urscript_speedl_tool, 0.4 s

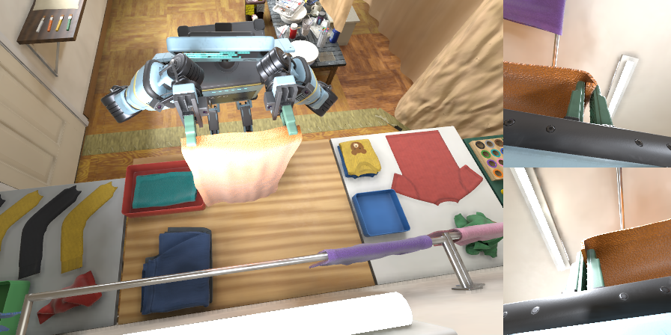R -123 459 282, 17 4 -98, -1 100 4, 3. L 104 467 319, 17 5 -98, 1 -100 -5, 10. Base. Camera 1835, 2 90 43, 100 -2 0

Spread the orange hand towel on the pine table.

speedl(in_tool([-0.018, 0.062, 0.079, -0.07, 0.00, 0.00]), a=5) # right
rq_move(255) # right
speedl(in_tool([0.023, -0.072, 0.079, 0.07, 0.00, 0.01]), a=5) # left
rq_move(242) # left
set_base([0.000, 0.000, 0.000])
